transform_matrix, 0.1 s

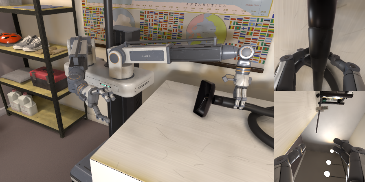R 477 446 155, 21 97 -8, -11 11 99, 75, tips 0 -47 146, 12 45 146, -12 45 146. L -10 813 71, 19 9 -98, -90 -37 -21, 39, tips 0 28 145, 12 -28 147, -12 -29 147. Camera 946 895 558, -74 -50 -45, -57 82 1
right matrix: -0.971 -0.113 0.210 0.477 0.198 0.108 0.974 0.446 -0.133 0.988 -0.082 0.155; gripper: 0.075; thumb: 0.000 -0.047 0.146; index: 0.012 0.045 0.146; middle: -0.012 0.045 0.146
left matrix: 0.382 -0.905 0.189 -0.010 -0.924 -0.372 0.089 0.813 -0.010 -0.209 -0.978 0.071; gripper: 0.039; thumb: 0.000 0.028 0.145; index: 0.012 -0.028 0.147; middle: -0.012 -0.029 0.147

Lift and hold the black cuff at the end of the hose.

left matrix: 0.382 -0.905 0.190 -0.010 -0.924 -0.371 0.089 0.813 -0.010 -0.210 -0.978 0.071; gripper: 0.024; thumb: 0.000 -0.011 0.125; index: 0.012 0.005 0.134; middle: -0.012 0.005 0.134
